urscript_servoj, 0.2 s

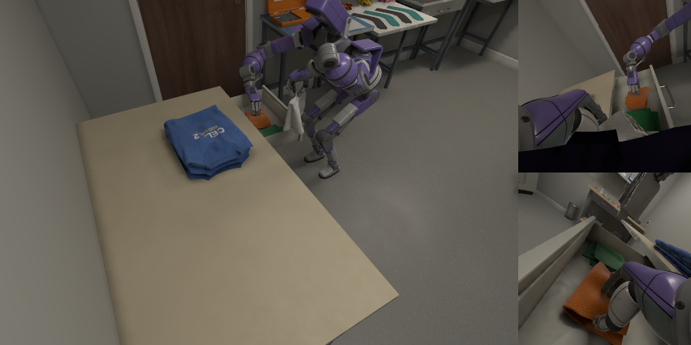R joints 103 34 -69 83 96 -57 -42, 589 -29 696, 3 12 -99, 19 97 13, 43, tips 15 18 124, 21 76 125, 4 76 125, -13 76 122. L joints 132 47 -42 58 93 -109 -42, 590 335 1013, 0 0 -100, -50 87 0, 4, tips 14 -41 123, 20 -60 125, 5 -60 125, -13 -55 122. Torso joints 219. Base. Camera 1278 1221 1697, -34 -59 -73, -88 48 2
servoj([1.7904, 0.5868, -1.2117, 1.4490, 1.6710, -0.9921, -0.7321]) # right
rq_move(142) # right
set_thumb([0.015, 0.018, 0.124]) # right
set_index([0.021, 0.076, 0.125]) # right
set_middle([0.004, 0.076, 0.125]) # right
set_ring([-0.013, 0.076, 0.122]) # right
servoj([2.3122, 0.8230, -0.7388, 1.0164, 1.6261, -1.8946, -0.7377]) # left
rq_move(245) # left
set_thumb([0.014, -0.041, 0.123]) # left
set_index([0.020, -0.060, 0.125]) # left
set_middle([0.005, -0.060, 0.125]) # left
set_ring([-0.013, -0.055, 0.122]) # left
set_torso([0.219])
set_base([0.000, 0.000, 0.0000])

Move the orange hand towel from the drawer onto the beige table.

servoj([1.7890, 0.5857, -1.2117, 1.4466, 1.6709, -0.9919, -0.7345]) # right
rq_move(141) # right
set_ring([-0.013, 0.077, 0.122]) # right
rq_move(255) # left
set_thumb([0.018, -0.058, 0.116]) # left
set_index([0.020, -0.049, 0.121]) # left
set_middle([0.005, -0.054, 0.123]) # left
set_ring([-0.013, -0.056, 0.121]) # left
set_base([0.000, 0.000, 0.0002])
